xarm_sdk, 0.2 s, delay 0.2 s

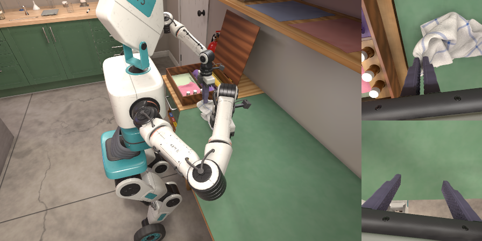R 305 -307 152, 0 0 -100, -20 -98 0, 90. L 437 101 71, 0 -7 -100, -3 -100 7, 7. Base. Camera -36 -818 812, 25 71 -66, 94 -34 -1
right.set_servo_cartesian([305.2, -307.2, 151.8, -179.9, -0.1, -11.6])
right.set_gripper_position(597)
left.set_servo_cartesian([436.8, 101.4, 71.5, 176.2, 0.1, -1.9])
left.set_gripper_position(49)
base.move(0.0, 0.0, 0.0)

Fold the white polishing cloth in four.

right.set_servo_cartesian([328.6, -271.6, 141.7, -179.9, -0.1, -19.1])
right.set_gripper_position(511)
left.set_servo_cartesian([437.4, 101.9, 72.1, 175.0, -0.1, -1.9])
left.set_gripper_position(33)
